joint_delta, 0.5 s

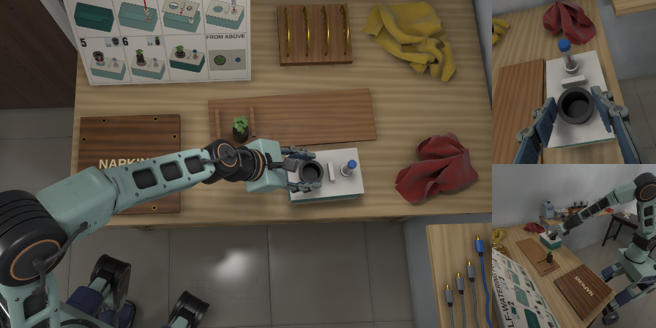R joints -10 32 -32 108 -56 16 -86, 590 -287 119, 39 -59 -71, -83 -56 1, 55. Torso joints 254. Base. Camera 318 -257 1105, 22 10 -97, 42 -91 0

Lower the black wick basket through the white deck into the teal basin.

R485520481504488481528496 B500500500
